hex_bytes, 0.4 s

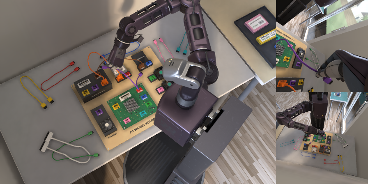R -64 1290 678, -42 91 2, -4 0 -100, 0, tips 13 35 106, 14 47 107, 5 38 53, -9 36 47, -18 35 42. Base. Camera 1583, 3 92 40, 100 -3 0

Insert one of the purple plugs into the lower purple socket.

8058007FC800800800FFF800800800800800800800800800800800800800800800825859800
